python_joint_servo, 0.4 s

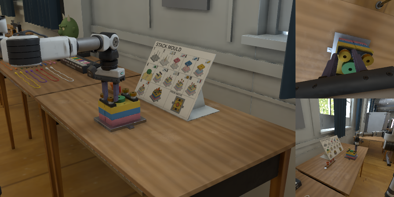R joints 72 96 -92 118 -85 85 -1, 661 -92 126, -1 1 -100, -72 69 1, 37. Torso joints 661. Base. Camera 482 -1349 564, 24 91 -33, 97 -26 -2
arm.servo_j([1.248, 1.675, -1.611, 2.054, -1.483, 1.482, -0.010])
arm.gripper.move(0.037)
torso.move(0.661)
base.move(0.000, 0.000, 0.000)

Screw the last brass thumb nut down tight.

arm.servo_j([1.251, 1.649, -1.587, 2.056, -1.496, 1.513, -0.906])
torso.move(0.657)
